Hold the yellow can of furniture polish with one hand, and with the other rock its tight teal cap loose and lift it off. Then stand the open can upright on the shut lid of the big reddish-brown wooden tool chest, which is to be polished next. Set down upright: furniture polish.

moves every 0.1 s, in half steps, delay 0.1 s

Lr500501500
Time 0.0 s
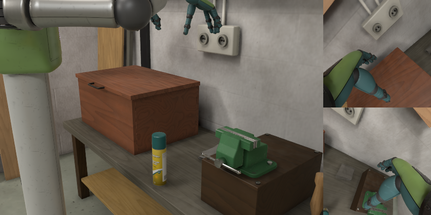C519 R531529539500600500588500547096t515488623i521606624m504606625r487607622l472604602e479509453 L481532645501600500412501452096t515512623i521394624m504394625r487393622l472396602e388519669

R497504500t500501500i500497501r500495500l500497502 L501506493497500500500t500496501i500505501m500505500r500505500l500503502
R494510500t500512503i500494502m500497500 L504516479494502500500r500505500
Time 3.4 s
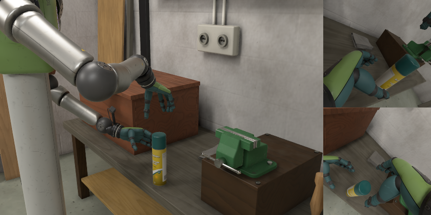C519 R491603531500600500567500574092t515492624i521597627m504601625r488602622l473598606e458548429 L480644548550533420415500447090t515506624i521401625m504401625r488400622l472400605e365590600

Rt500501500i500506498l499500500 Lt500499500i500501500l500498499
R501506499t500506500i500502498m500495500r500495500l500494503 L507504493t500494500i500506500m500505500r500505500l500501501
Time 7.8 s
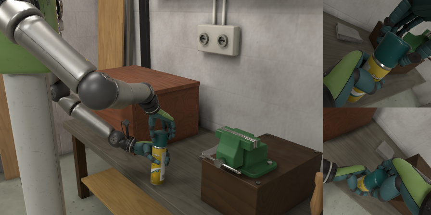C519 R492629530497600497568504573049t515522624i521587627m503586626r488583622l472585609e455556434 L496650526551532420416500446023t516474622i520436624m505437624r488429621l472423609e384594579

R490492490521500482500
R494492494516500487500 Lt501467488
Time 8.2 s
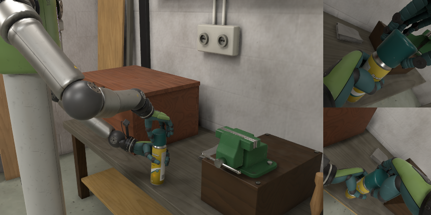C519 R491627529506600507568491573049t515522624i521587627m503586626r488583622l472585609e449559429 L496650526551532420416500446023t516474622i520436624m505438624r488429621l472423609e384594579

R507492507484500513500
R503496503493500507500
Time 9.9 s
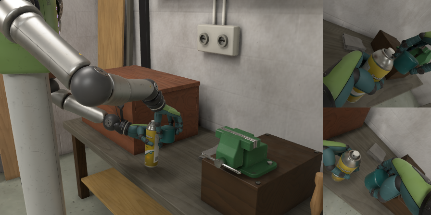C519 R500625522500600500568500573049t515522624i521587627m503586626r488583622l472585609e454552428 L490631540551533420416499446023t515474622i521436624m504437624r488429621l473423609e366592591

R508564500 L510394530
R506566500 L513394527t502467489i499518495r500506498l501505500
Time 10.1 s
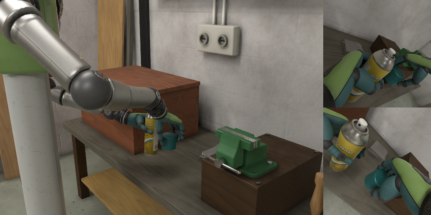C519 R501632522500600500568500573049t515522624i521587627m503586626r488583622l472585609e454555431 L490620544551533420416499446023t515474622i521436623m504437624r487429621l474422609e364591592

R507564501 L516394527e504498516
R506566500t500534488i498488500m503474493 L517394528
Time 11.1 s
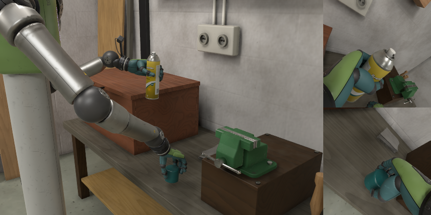C519 R502666522500600500568500573049t514522624i521586627m505586626r488583622l472585609e450568447 L491569571562532428424501435023t514474622i520435624m503437624r487429621l473422609e364589604

R501520499500500500500 L487462598501484499500
R500516500 L489470602501484499500
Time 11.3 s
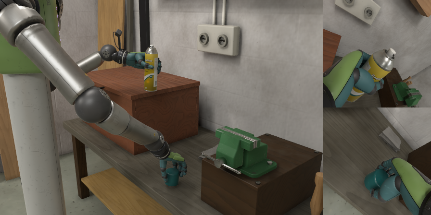C519 R503669522500600500567500574049t514522624i521586627m505586626r488583622l472585609e450569448 L489564582566532432428501430023t514474622i521435624m504437624r487429621l473422609e363587608

R501512501t503535488m500475493 L490476603501484499500e480478548
R500514500 L491482605501484499500e479474549
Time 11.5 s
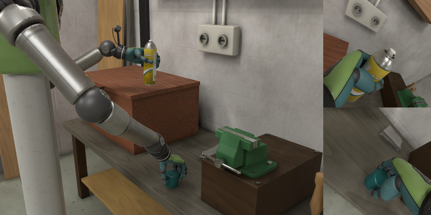C519 R503670522500600500567500574049t514522624i521586627m505586626r488583622l472585609e450569450 L488561594570532436432502426023t514474622i521436624m504437624r487429621l473422609e360585613

R500510500 L493488606501486499500
L493496606500488500500
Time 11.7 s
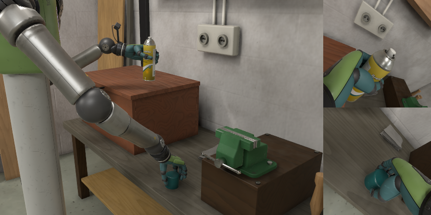C519 R503672522500600500567500574049t514522624i521586627m504585626r488583622l472585609e450569451 L488560605574532441437502423023t514474622i521436624m504437624r487429621l473422609e358582619

L494508602500492500500
L497520593
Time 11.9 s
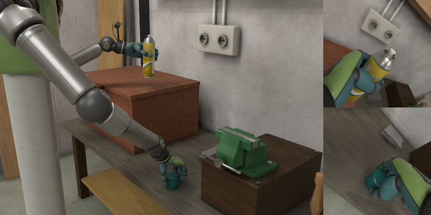C519 R503672522500600500567500574049t514522624i520586627m504585626r488583622l472585609e450569450 L487560617576531443440502420023t514474622i521436624m504437624r487429621l473422609e355578625

L498528569
L499532538
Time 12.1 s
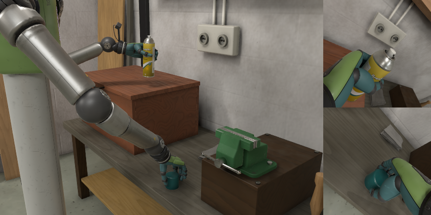C519 R503672522500600500567500574049t514522624i520586627m504585626r488583622l472585609e450570450 L487563628576531444440502420023t514474622i521436624m504437624r487429621l473422609e353573630

L499524516
Lt504468489i499519494
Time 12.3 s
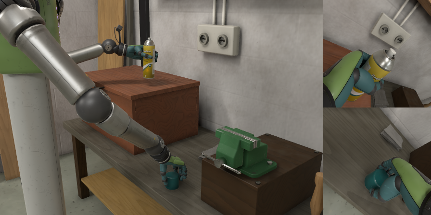C519 R503672522500600500567500574049t514522624i520586627m504585626r488583622l472585609e450570450 L487566630576532444440502420023t514474622i521436624m504437624r487429621l473422609e352572631

hold
hold
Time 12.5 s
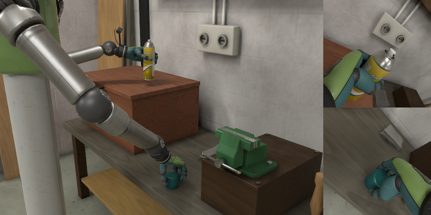C519 R503672522500600500567500574049t514522624i520586627m504585626r488583622l472585609e450570450 L487566630577531444440503420023t515474622i520435624m504437624r487429621l473423609e352572631

Rt501525493i499492500m501483497 L499514501499498499500
Rt500508499i500498500m500495500 L497528503496498496500
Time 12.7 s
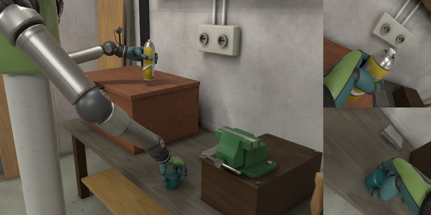C519 R503672522500600500567500574050t514521624i520586627m504585626r488583622l472585609e450570450 L487567630577531444440503420023t515474622i520435624m504437624r487429621l473423609e352572630

Rt500499500i500501500m500501500r500501500l500501500 L496532501
Rt500499500i500501500m500501500r500502500l500502500 L496528501499500499500
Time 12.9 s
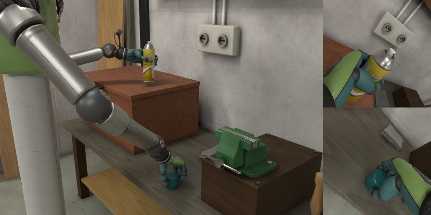C519 R503672522500600500567500574052t514520624i521587627m504586626r488584622l472586609e450570450 L486571631578529444441502419023t515474622i520435624m504437624r487429621l473423609e350573629

Rt500499500i500502501m500502500r500503500l500501500 L497522503
Rt500499500i500502501m500502500r500503500l501500500 L497518503
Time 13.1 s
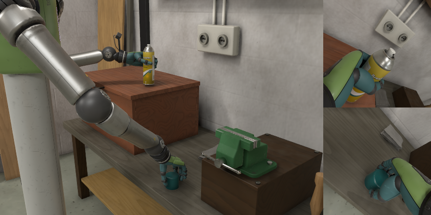C519 R503672522500600500567500574054t514519624i521588627m504587626r488585622l472587609e450570450 L486573631578528444441502419023t515474622i520435624m504437624r487429621l473423609e350572629

Rt500492500i500508499m500506500r500506500l500506499 L499510501
Rt501480500i500512497m500510500r500511500l500511497
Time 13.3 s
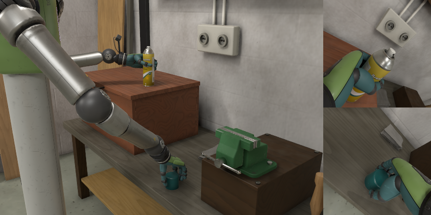C519 R503672522500600500567500574058t514517624i521591628m504589626r488587622l473587609e450569451 L486575631578528444441502419023t516474622i520436624m504437624r487429621l473423609e349572630

Rt501473499i500513496m500514500r500514500l499513495
Rt501477498i500510497m500513499r500515500l500510495
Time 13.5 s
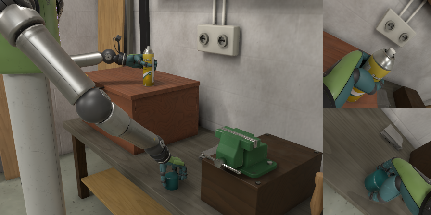C519 R503672522500600500567500574077t515504625i521597627m504596626r488595622l472596607e450569451 L486575631578528444441503419023t516474622i520436624m504437624r487429621l473423609e349572630

Rt500488498l500507496
hold
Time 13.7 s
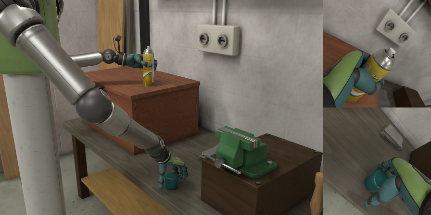C519 R503672522500600500567500574096t515489623i521601626m504605625r488605622l472601604e450569451 L486575631578528444441503419023t516474622i520436624m504437624r487429621l473423609e349572630

Ri500504499l499503498 L500500500500500500500
hold
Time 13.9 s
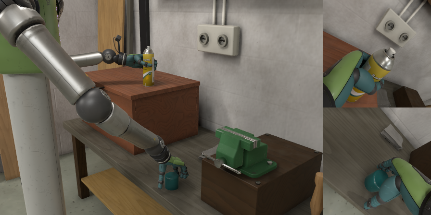C519 R503672522500600500567500574096t515487623i521603625m504607625r488607622l473601604e450569451 L486574631578528444441503419023t516474622i520436624m504437624r487429621l473423609e349572630

hold
Lt502468490r501506498l500505500
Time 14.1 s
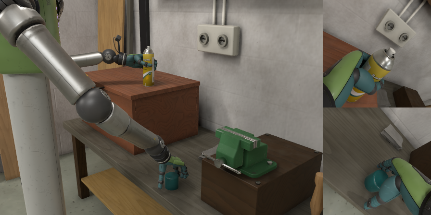C519 R503672522500600500567500574096t515487623i521605624m504607625r488607622l472601604e450569451 L486574631578528444441503419023t516475622i520436624m504437624r488429621l472423609e349572630

hold
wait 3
R500494500 L500502500t501477494i500513497m500505498r500504499l500504500
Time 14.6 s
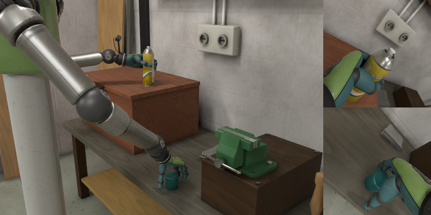C519 R503672522500600500567500574096t515487623i521605624m504607625r488607622l472601604e450569451 L486574631578528444441503419023t516475622i520436624m504438624r488429621l472423609e349572630

R500488500 L500506500t500493499i500504500m500501500r500501500l500501500
R500482500 Lt500501500i500499500m500499500r500499500l500499500
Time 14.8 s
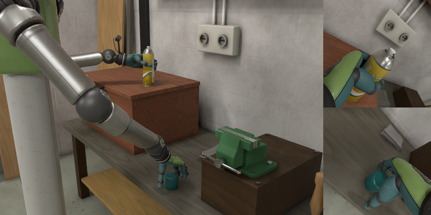C519 R503670522500600500567500574096t515487623i521605624m504607625r488607622l472601604e450569450 L486575631578528444441503419025t516476623i520435624m504437625r487429621l473423609e349572630

R499474499 L500506500499502501500m500499500r500498500l500498500
R497466497 Lt499500500i500499500m500498500r500498500l500498500
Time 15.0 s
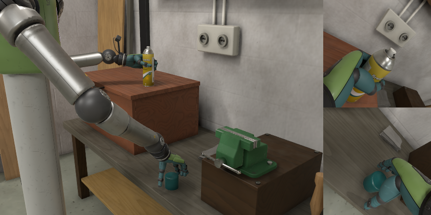C519 R503667522500600500568500574096t515487623i521605624m504607625r488607622l472601604e450568447 L486575631577528443440502420028t516478623i520434624m504436625r488428621l473421609e349571630

R494460497 Lt499501500i500498500m500497500r500497500l500497500
R493452496 Lt499506500i500493500m500491500r500494500l500495500
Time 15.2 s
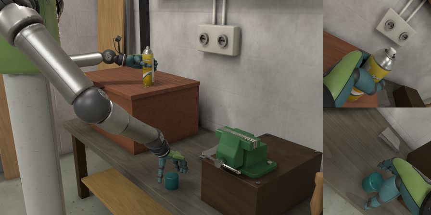C519 R502662522500600500567500574096t515487623i521605624m504607625r488607622l472601604e450567444 L486575631577528443440502420031t516479623i520432624m504434625r487426621l473419609e349571631

R490448496 Lt499514501i500484500m500483500r500488500l500490500
R486448494 Lt499518501i500481501m500482501r500484501l500488499
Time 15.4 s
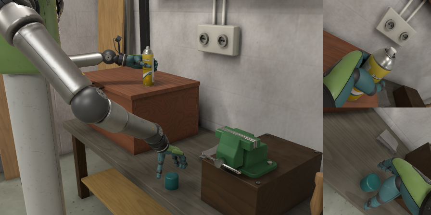C519 R501657521500600500568500574096t515487623i521605624m504607625r488607622l472601604e450566440 L486575631577528443440502420044t515485623i520425624m504426625r487421621l473414609e349571631

R483452491 Lt500519501i500481501m500480500r500483501l500487497
R483454491 L490498507t500517500i500484501m500481500r500486500l499488495
